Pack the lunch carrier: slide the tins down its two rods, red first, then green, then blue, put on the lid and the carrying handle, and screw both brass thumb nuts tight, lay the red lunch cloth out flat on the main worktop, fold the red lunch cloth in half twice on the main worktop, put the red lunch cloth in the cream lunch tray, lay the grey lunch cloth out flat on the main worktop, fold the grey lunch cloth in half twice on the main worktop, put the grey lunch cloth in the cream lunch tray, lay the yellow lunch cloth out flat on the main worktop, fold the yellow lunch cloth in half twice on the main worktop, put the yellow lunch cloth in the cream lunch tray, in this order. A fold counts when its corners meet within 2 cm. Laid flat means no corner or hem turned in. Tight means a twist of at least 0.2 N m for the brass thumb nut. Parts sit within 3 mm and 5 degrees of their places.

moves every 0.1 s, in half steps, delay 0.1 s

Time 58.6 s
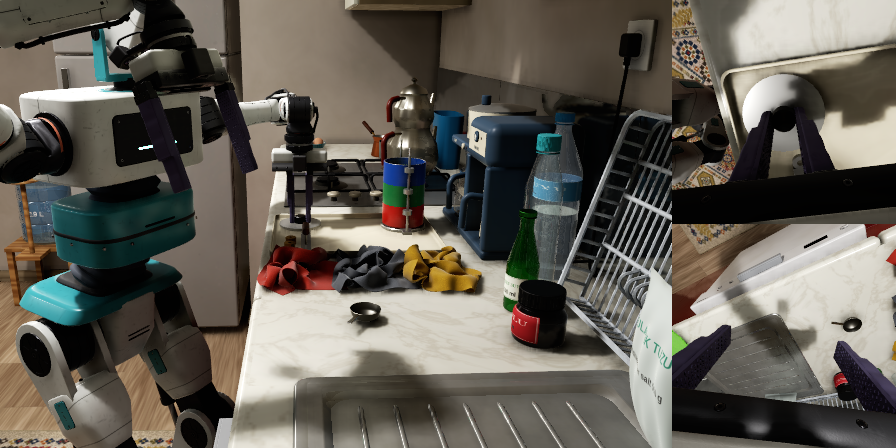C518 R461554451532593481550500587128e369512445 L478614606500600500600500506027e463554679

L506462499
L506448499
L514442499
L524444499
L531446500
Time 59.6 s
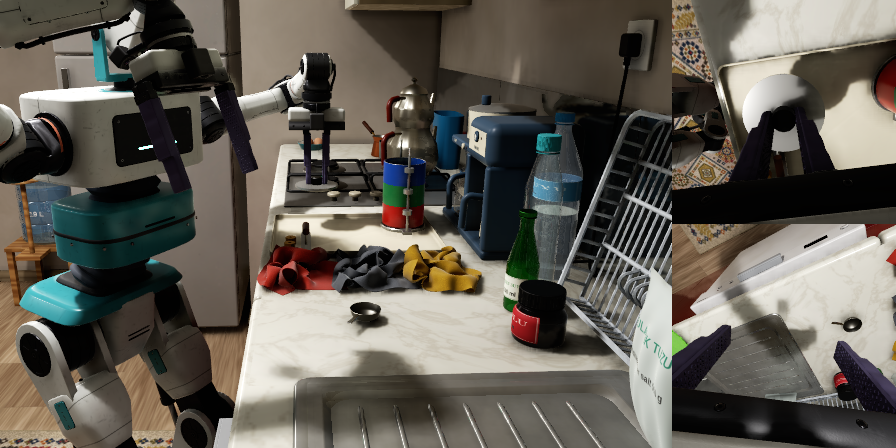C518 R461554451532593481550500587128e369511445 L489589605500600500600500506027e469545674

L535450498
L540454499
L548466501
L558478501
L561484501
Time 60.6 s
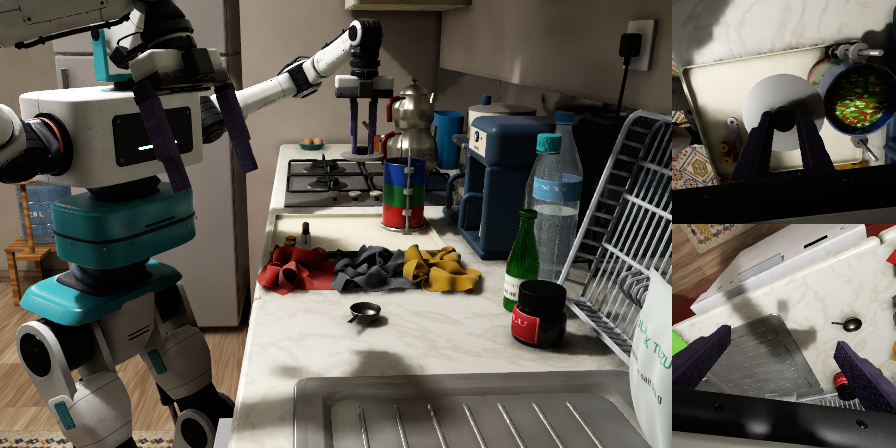C518 R461554451532593481550500587128e369512445 L517572605499600500600501506027e477533662

L563500502e514482473
L563502502e516486471
L562504504
L556504504
L542502503
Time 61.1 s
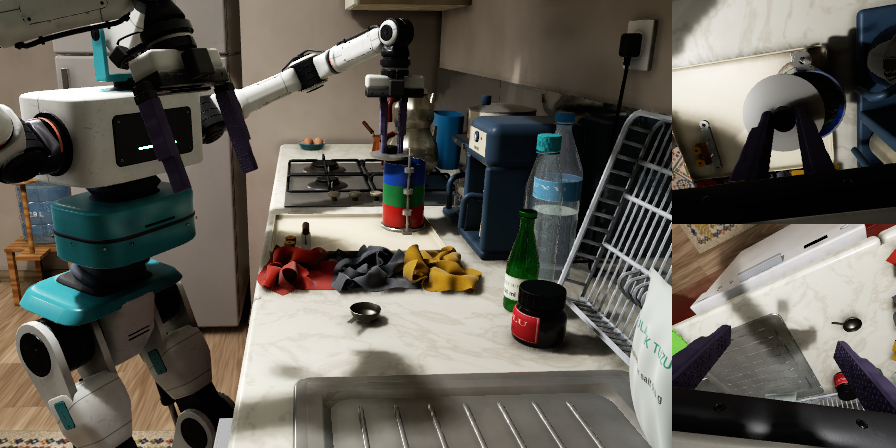C518 R461554451532593481550500587128e369512445 L534572606499600500600501506027e482529654

L527502501
L513500500
hold
hold
hold
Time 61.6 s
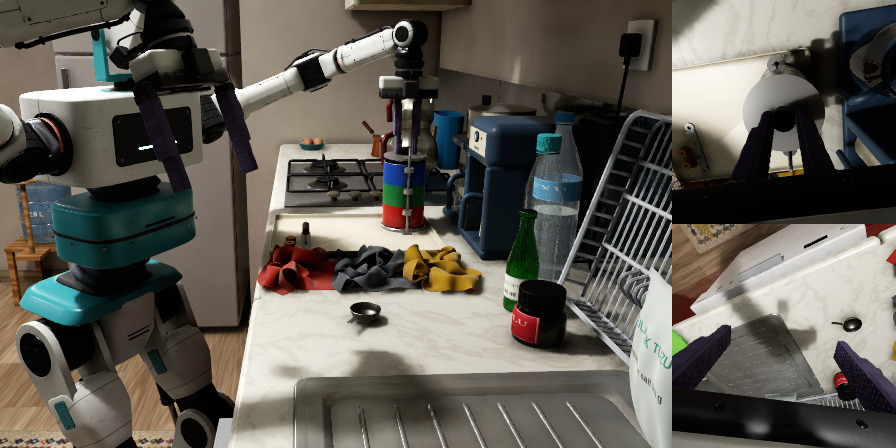C518 R461554451532593481550500587128e369512445 L541572606500600500600500506027e484528650

hold
L500502500
L500504500
L498506499
L498506499
L500506500
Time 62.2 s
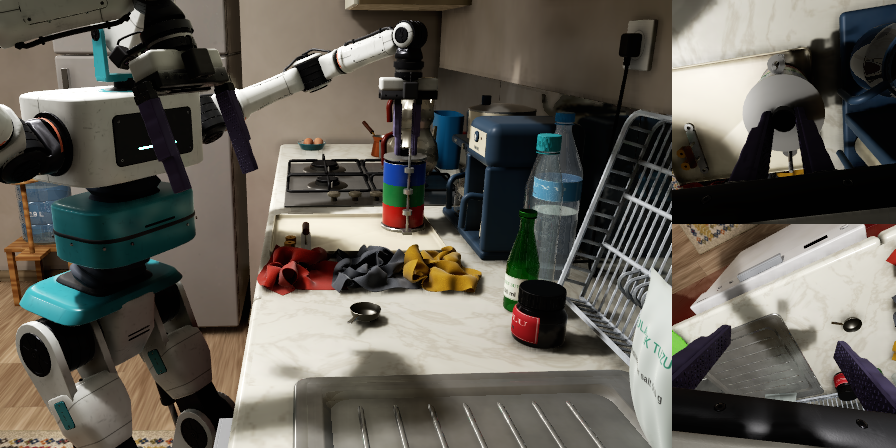C518 R461554451532593481550500587128e369512445 L541573606500600500600500506027e484528650

L500506500
L500506500
L500506500
L500506500
L500506500
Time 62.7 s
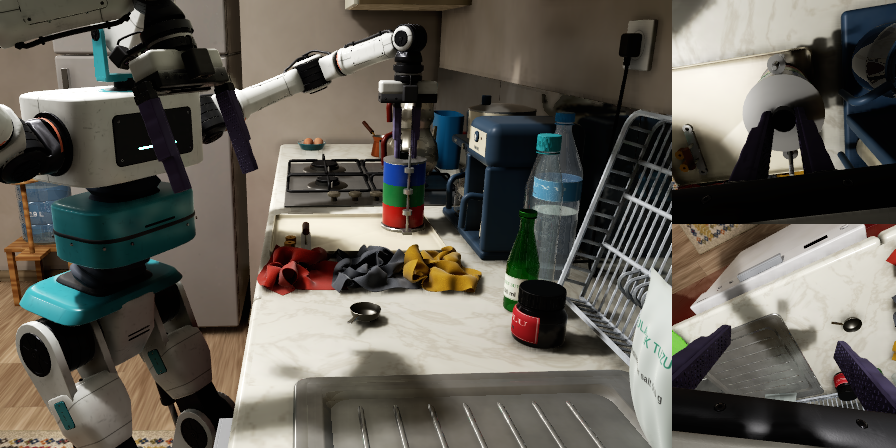C518 R461554451532593481550500587128e369512445 L541575606500600500600500506027e484529651

L500508500
L500510500
L500514500
L502500501
hold
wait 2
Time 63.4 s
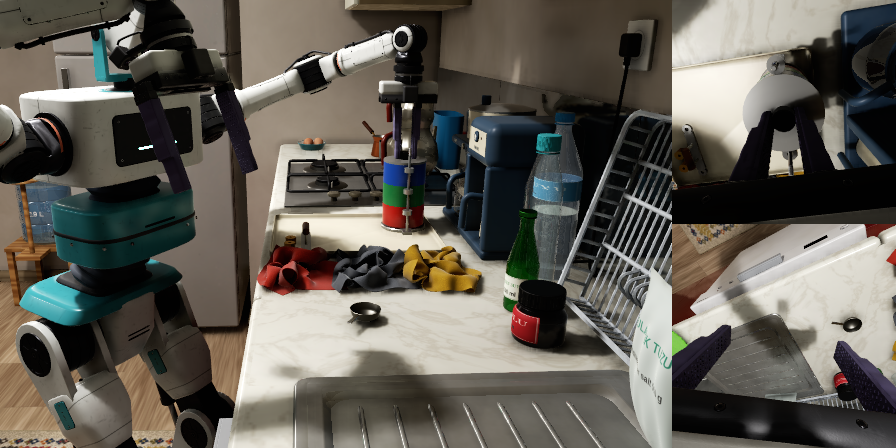C518 R461554451532593481550500587128e369512445 L541575606500600500600500506027e484530651

hold
hold
L498500499500500500511
hold
L500502500
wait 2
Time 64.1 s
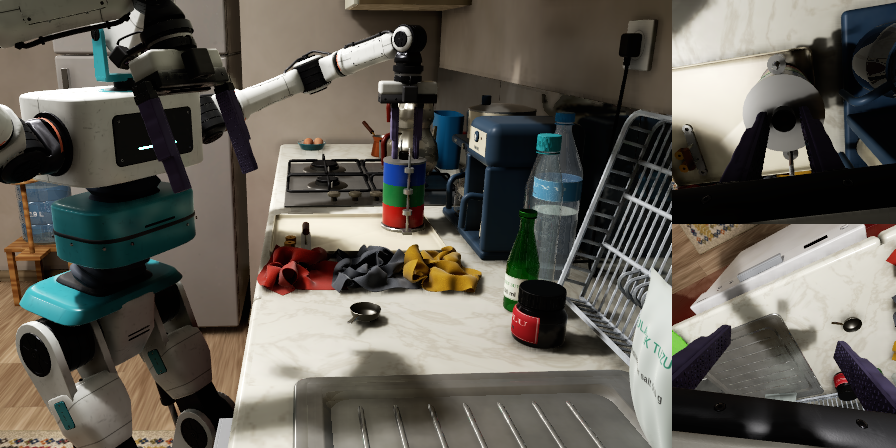C518 R461554451532593481550500587128e369512445 L541575606500600500600500506038e484530651

hold
L500490500
L497478500
L487470497
L471472494
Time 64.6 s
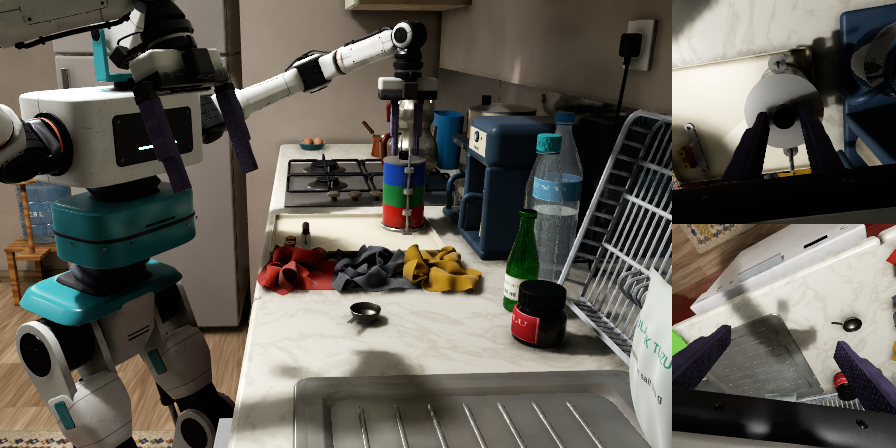C518 R461554451532593481550500587128e369512445 L540572606500600500600500506038e484529650

L454482491
L438494488
L432498486
L433502484499502502497
L440510479e488504518
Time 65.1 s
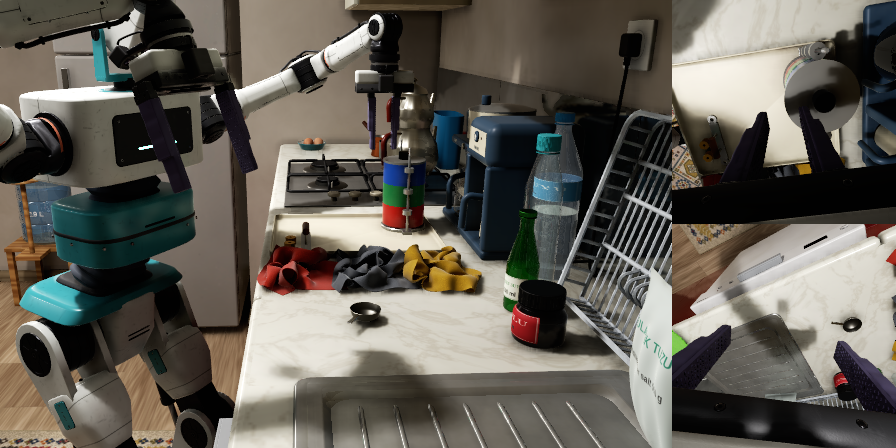C518 R461554451532593481550500587128e369512445 L525569603501600500600499506038e481530656

L443522475e493504512
L448530468e498504506
L454536465
L455538463
L456540462
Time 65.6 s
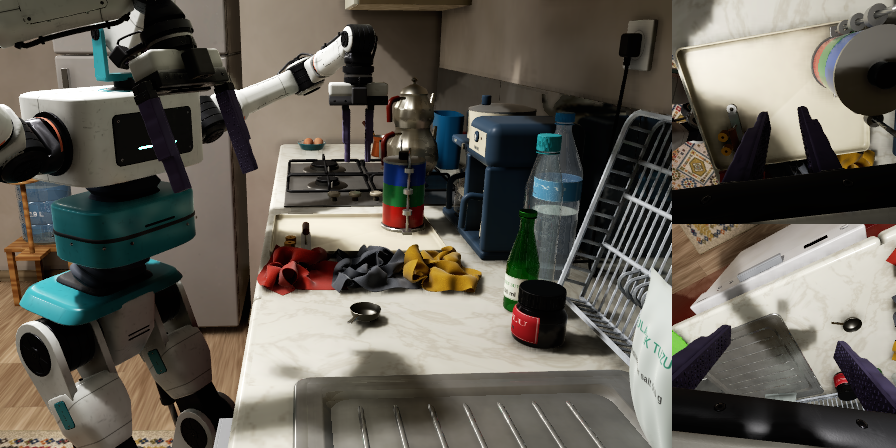C518 R461554451532593481550500587128e369511445 L511576595500600500600500505035e479531659

L456540462502500501497
L455538463
L455538463
L456538462497500500500
L456538462e507492485
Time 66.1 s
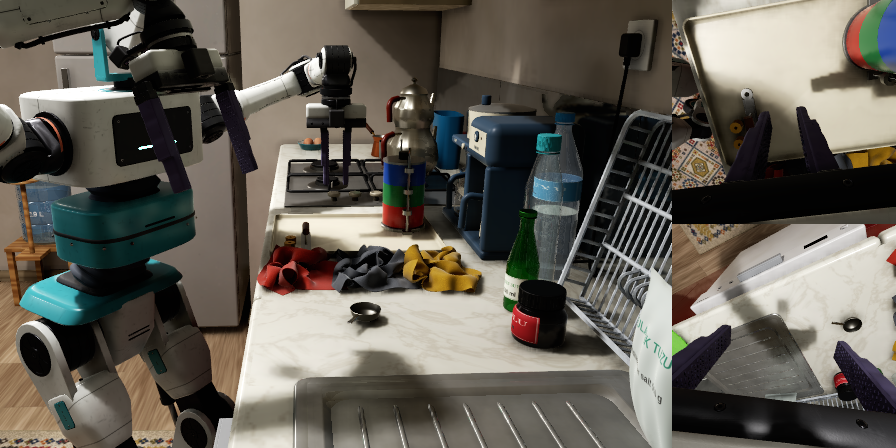C518 R461554451532593481550500587128e369511445 L499587585500600501600500505032e481532657

L457536465
L455536463
L457540465499500502497
L466546469
L474550479
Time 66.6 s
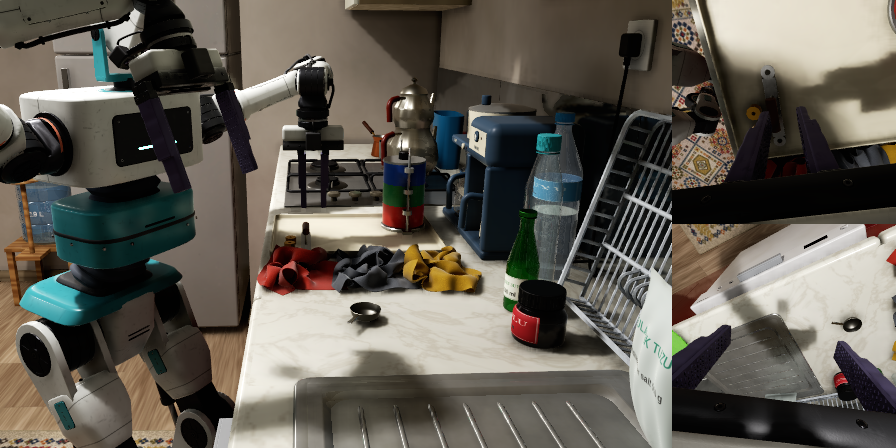C518 R461554451532593481550500587128e369511445 L487598575500600500600500505032e485530651

L484556487
L492558494
L496546499e505510494
L497530500
hold
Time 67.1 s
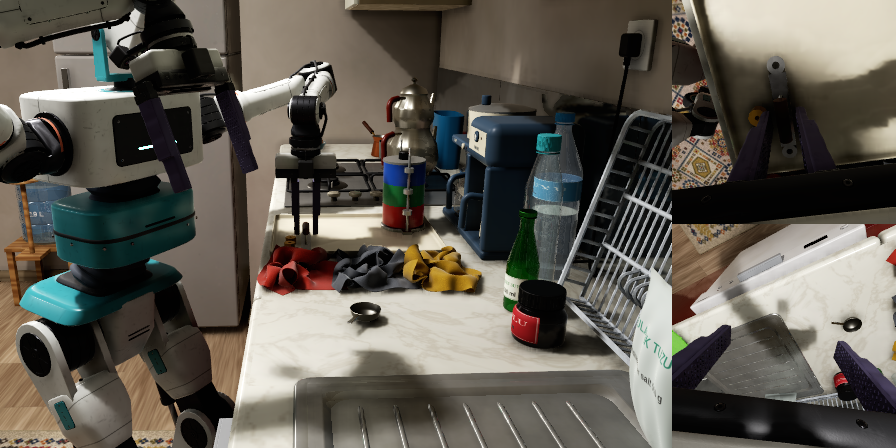C518 R461554451532593481550500587128e369511445 L484612572500600500600500505029e488534647

L500504500
hold
hold
hold
L500498500500500500471
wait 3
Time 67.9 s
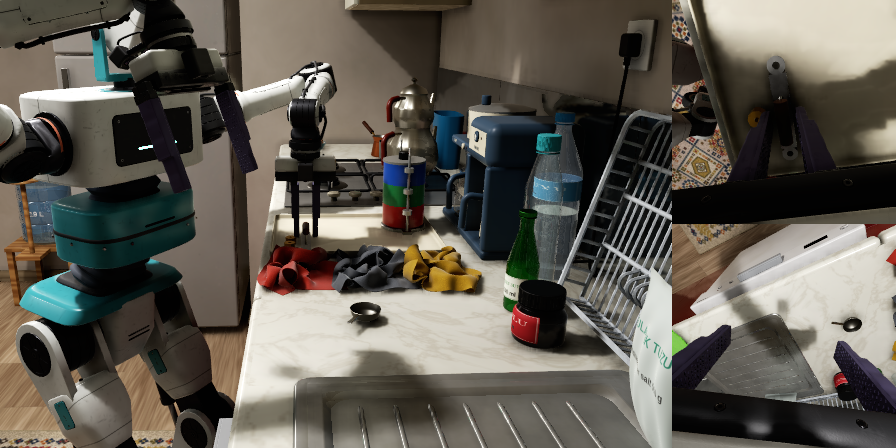C518 R461554451532593481550500587128e369511445 L483613572500600500600500505029e488534647

hold
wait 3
L500492500
L500480500
L502462501
L503450503
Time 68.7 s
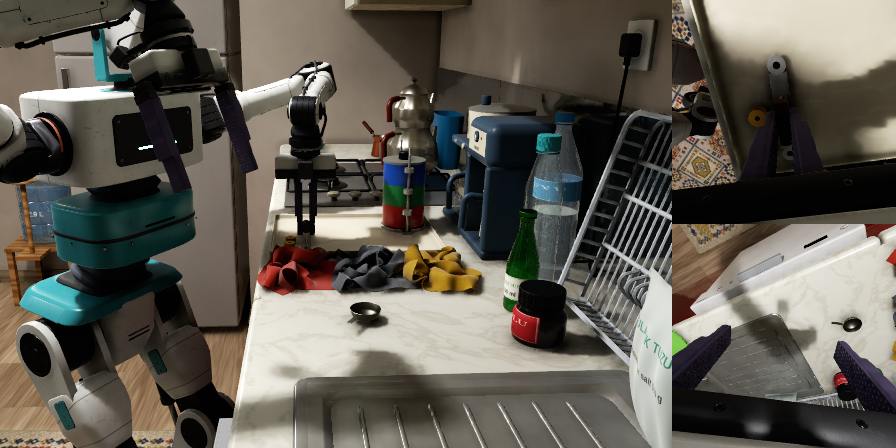C518 R461554451532593481550500587128e369511445 L483611572500600500600500505015e488533647

L516448513
L527452524
L531452528
L531454528
L531454528
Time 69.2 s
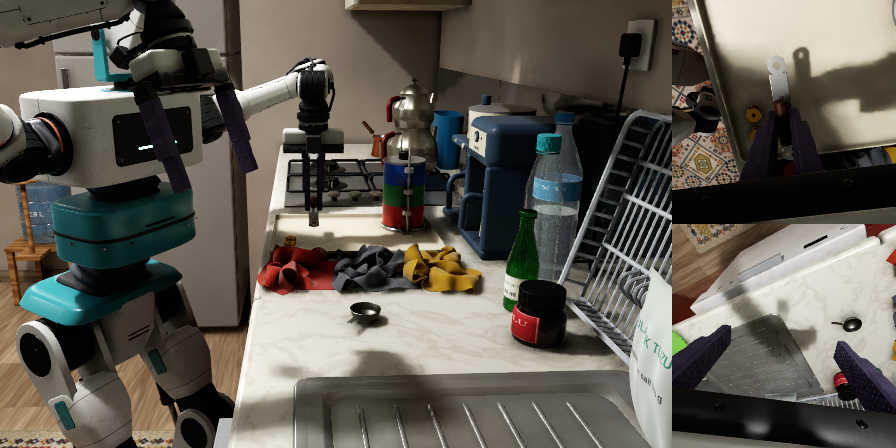C518 R461554451532593481550500587128e369511445 L488597577500600499600500505015e484532652

L531454528e486492517
L533454529500498500500e486490514
L531454528
L531452528
L531452528
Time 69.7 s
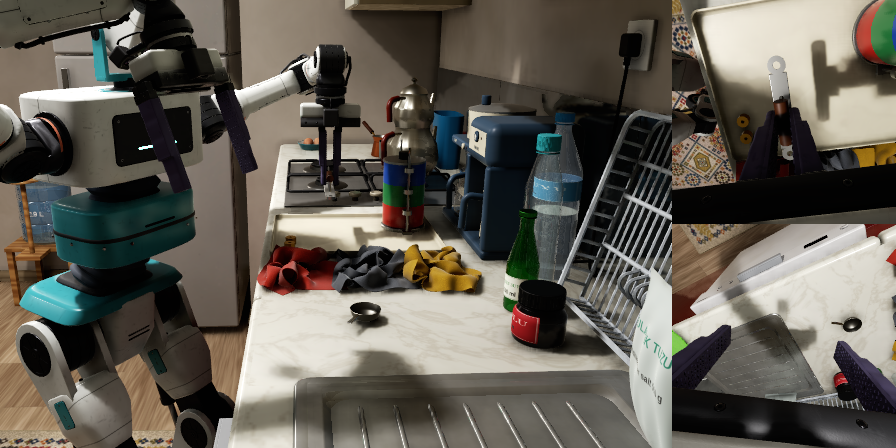C518 R461554451532593481550500587128e369512445 L497584585499600499600501506015e481531657

L533454529
L534454528
L534456528
L536460529
L543466530501498498500
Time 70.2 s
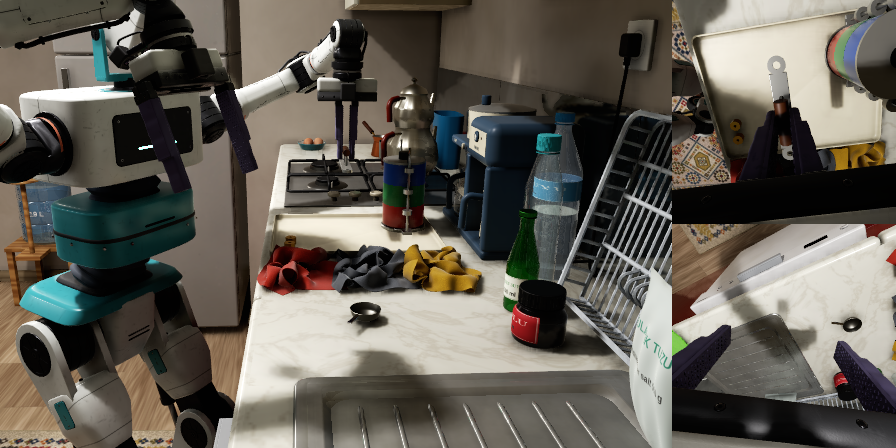C518 R461554451532593481550500587128e369511445 L506572592499600499600501506015e479530658

L547474531
L549478532e499488494
L549476532e498484493
L547474531e498480490
L550478528e500480487
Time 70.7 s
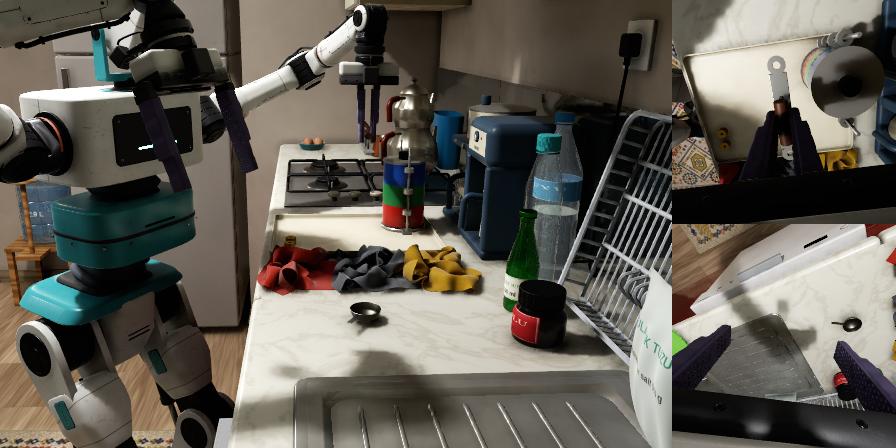C518 R461554451532593481550500587128e369511445 L519564601499600499600501507015e479527657

L556486520e506484479
L560494512e513488472
L560500505e516490467
L557500503
L542500503
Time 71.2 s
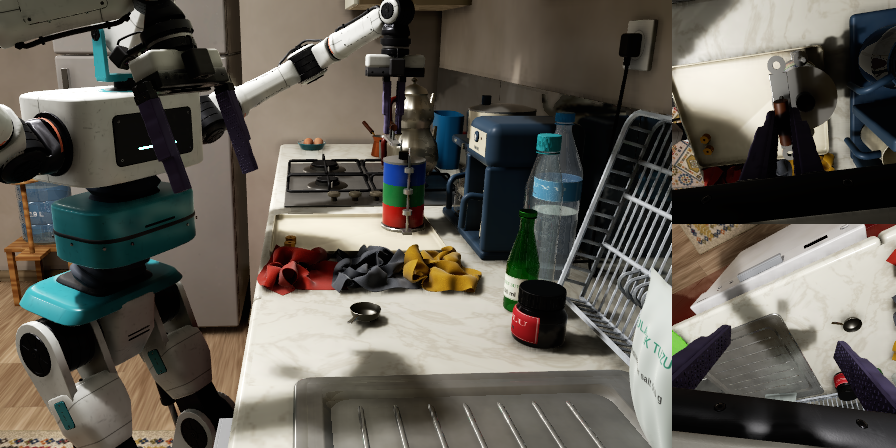C518 R461554451532593481550500587128e369511445 L534560606499600499600501507015e482523650

L527500501
L513500500
hold
hold
hold
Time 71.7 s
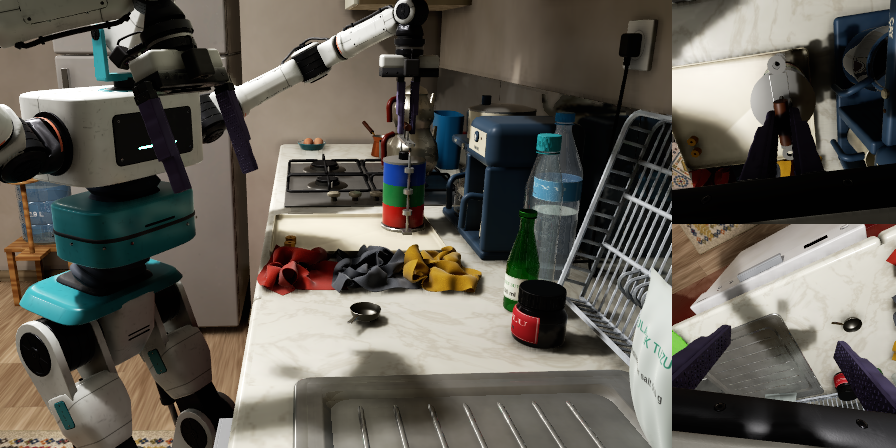C518 R461554451532593481550500587128e369511445 L541561606500600500600500507015e484522646

hold
L500502500
L502504501500502500500
L500506503
L499506502
L500506500
